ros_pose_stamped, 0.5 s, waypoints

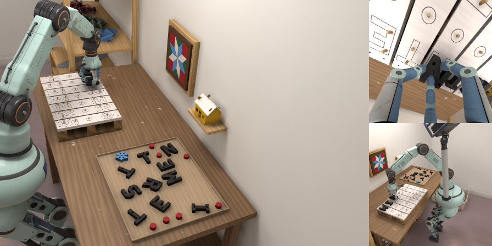R 376 385 115, 0 0 -100, 1 100 0, 25, tips 0 -18 147, 26 14 147, -11 7 147. Base. Camera -41 -1250 1077, 42 70 -58, 88 -46 9
pose: {position: {x: 0.3758, y: 0.3848, z: 0.1148}, orientation: {x: -0.007, y: -1.000, z: 0.002, w: 0.002}}
gripper: {position: 0.0246}
thumb: {thumb_x: 0.0000, thumb_y: -0.0182, thumb_z: 0.1468}
index: {index_x: 0.0260, index_y: 0.0139, index_z: 0.1466}
middle: {middle_x: -0.0114, middle_y: 0.0066, middle_z: 0.1474}
base: {forward: 0.0000, left: 0.0000, turn_left: 0.000}

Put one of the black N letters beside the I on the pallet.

pose: {position: {x: 0.3757, y: 0.3848, z: 0.1101}, orientation: {x: -0.012, y: -1.000, z: -0.004, w: 0.005}}
gripper: {position: 0.0095}
thumb: {thumb_x: 0.0010, thumb_y: -0.0078, thumb_z: 0.1425}
index: {index_x: 0.0149, index_y: 0.0045, index_z: 0.1417}
middle: {middle_x: -0.0052, middle_y: -0.0011, middle_z: 0.1434}
